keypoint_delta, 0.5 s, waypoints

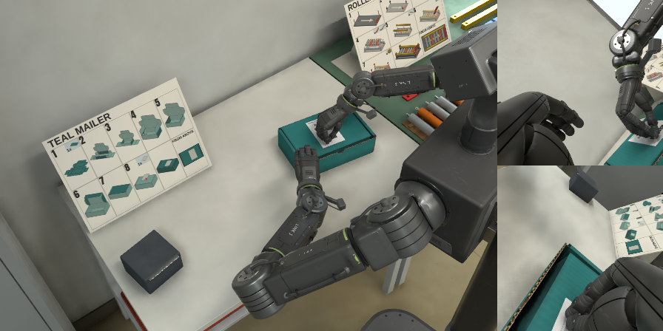R 176 1302 1198, -5 100 -2, -93 -5 -35, 0, tips 12 36 104, 17 44 106, 3 42 105, -11 44 103, -24 46 92. L 108 1212 1022, 0 71 71, 1 71 -71, 66, tips 12 0 104, 18 -78 105, 3 -78 105, -10 -78 103, -23 -80 90. Base. Camera 1391, -4 76 65, 100 5 0

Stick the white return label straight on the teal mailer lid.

R569422524554507518430494476t500464501i501535499m501536501r500535499l501534497 L501500499499496504499502498t500500500i500500500m500500500r500500500l500500500 B500500500
